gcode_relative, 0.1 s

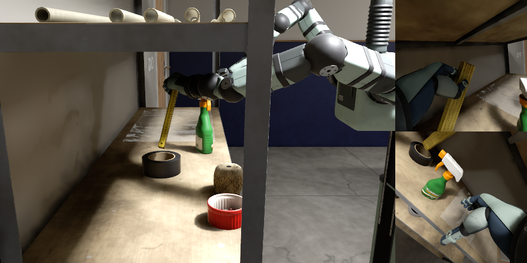R 464 -172 208, 0 0 -100, 100 0 0, 81, tips 13 -10 103, 18 89 104, 3 90 105, -11 90 102. L 663 44 236, 12 -83 -54, -83 22 -52, 9, tips 19 -42 97, 18 -67 108, 3 -61 105, -10 -57 102. Camera 599 1175 410, 1 -97 -26, -100 -1 0

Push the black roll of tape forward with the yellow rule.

T2 G91 G1 X0.1 Y0.0 Z-4.9 A0.0 B0.0 C0.0 S0.0
